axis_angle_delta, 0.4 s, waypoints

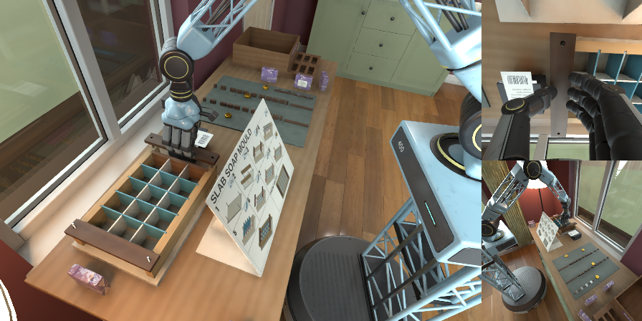R 757 -100 147, 0 0 -100, 26 97 0, 18, tips 0 -21 176, 30 20 178, 0 21 178, -30 21 178. Base. Camera 549 500 726, 4 -70 -72, -99 -12 6

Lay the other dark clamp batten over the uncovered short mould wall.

position: 0.1 0.1 -0.8; rotation: -0.73 -0.59 -0.34 0.6; gripper: 0.3; thumb: 0.0 2.9 -1.4; index: 0.0 -1.6 -0.6; middle: 0.0 -1.7 -0.6; ring: 0.0 -1.7 -0.6
base: 0.0 0.0 0.0
